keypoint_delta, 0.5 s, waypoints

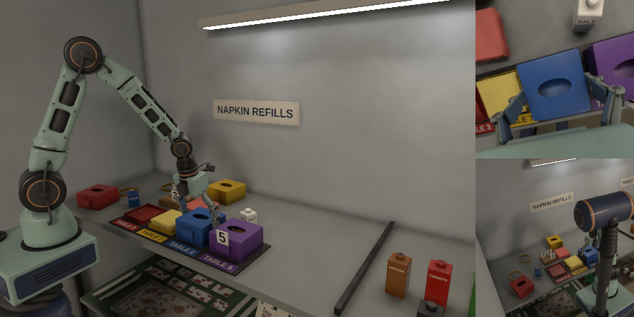R -143 497 1032, 12 98 17, 80 0 -59, 124. Base. Camera 562, -1 27 96, 100 3 0

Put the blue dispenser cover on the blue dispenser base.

R500504500492499507508499495 B500500500
